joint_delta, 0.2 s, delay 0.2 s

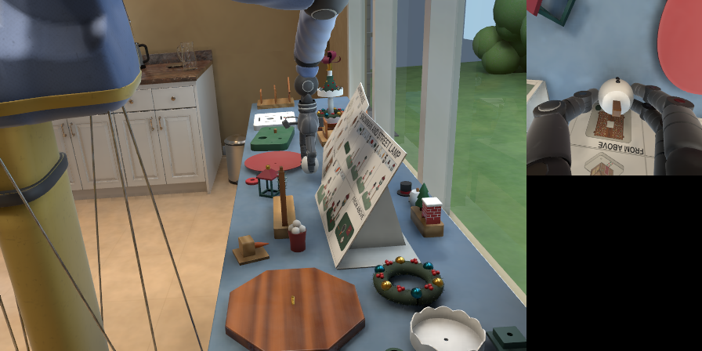R joints 79 -7 -113 76 -67 -6 93, 666 252 62, 0 -1 -100, 16 99 -1, 50, tips 0 -36 176, 15 36 178, -15 36 178. Torso joints 913. Base. Camera 306 -1178 570, 13 93 -35, 98 -16 -8

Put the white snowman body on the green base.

R538563545572454508604485t500516496i500487497m500487497 B500500500
